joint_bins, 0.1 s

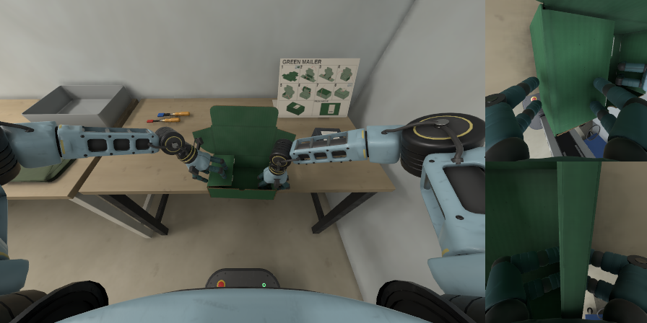R joints 92 29 -124 96 -92 56 -21, 457 -118 6, 3 2 -100, -3 -100 -2, 4, tips 19 -6 107, 19 14 107, -19 14 107, -19 -6 108. L joints 101 45 -125 104 -70 38 -50, 469 104 84, 7 -46 -89, -9 -89 45, 70, tips 19 43 129, 19 -43 129, -19 -43 129, -19 43 129. Torso joints 708. Base. Head 0 52. Camera 128 0 601, 61 0 -79, 0 -100 0

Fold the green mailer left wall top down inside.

128 128 128 128 128 128 128 0 128 128 128 128 128 128 128 128 128 128 128 128 128 128 128 128 128 128 128 159 128 128 128 128 128 128 128 128 128 128 128 128 128 128 128 128 128 128
